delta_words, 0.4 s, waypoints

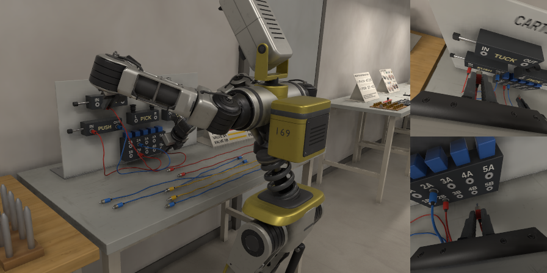R -169 461 1424, -51 69 51, 72 1 70, 13. L -357 231 1232, -53 71 47, 67 0 75, 13. Base. Camera 526, 1 27 96, 100 -2 0

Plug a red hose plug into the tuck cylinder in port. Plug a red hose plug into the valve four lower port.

R left 16 down 8 away 14 ccw 2 close 13 L left 16 up 2 away 16 cw 2 close 13 B500500500
